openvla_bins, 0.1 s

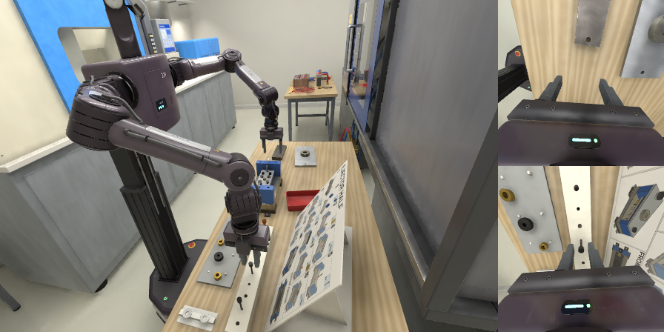R 5 262 643, 10 87 49, 96 5 -28, 26. L 124 -80 1213, 11 87 49, 96 3 -26, 72. Base. Camera 624, -10 -87 -49

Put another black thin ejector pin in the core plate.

128 128 128 128 128 128 1 128 128 128 128 128 128 167 128 128 128
